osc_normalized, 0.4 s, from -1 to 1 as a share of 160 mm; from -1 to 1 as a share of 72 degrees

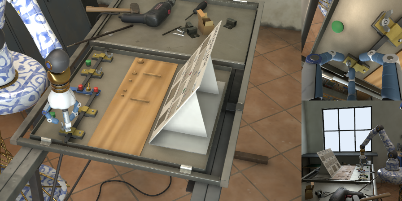R 410 -178 930, 0 -1 -100, 99 10 0, 40, tips 0 -28 133, 24 14 133, -24 14 132. Base. Camera 1014 -1362 2024, -20 77 -61, 97 26 1

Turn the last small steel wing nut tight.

[0.027, -0.176, -0.001, 0.000, 0.000, 0.000, 0.44, 0.000, 0.000, 0.000, 0.000, 0.000, 0.000, 0.000, 0.000, 0.000, 0.000, 0.000, 0.000]
